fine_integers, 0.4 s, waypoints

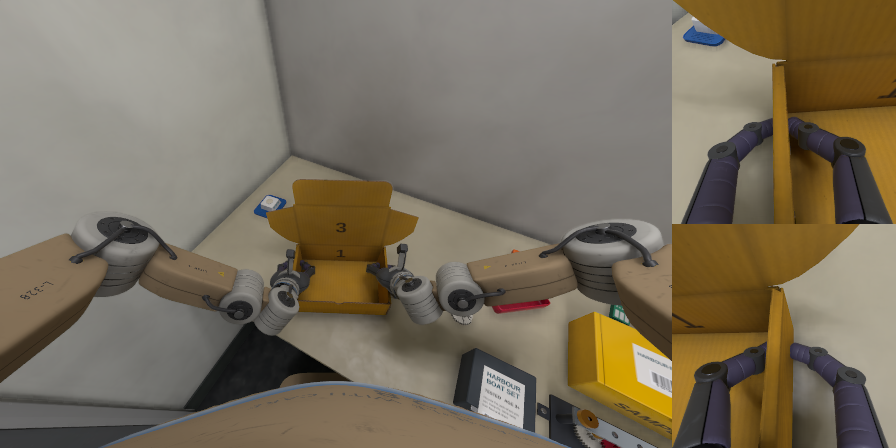R 429 -131 38, 69 11 -72, -3 -98 -18, 8, tips 0 -14 143, 0 11 143. L 439 107 37, 78 -3 -62, -6 -100 -2, 2, tips 0 9 144, 0 -10 145. Base. Head 0 52. Camera 91 0 661, 62 0 -79, 0 -100 0
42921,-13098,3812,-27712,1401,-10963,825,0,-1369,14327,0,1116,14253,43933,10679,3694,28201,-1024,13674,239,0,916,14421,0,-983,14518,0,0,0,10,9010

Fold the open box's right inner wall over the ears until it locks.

42954,-13114,3682,-28540,786,-12343,0,0,1286,12898,0,-2219,12245,43857,10743,3019,28060,-992,14233,24,0,-1679,12778,0,3010,11676,0,0,1,14,9010
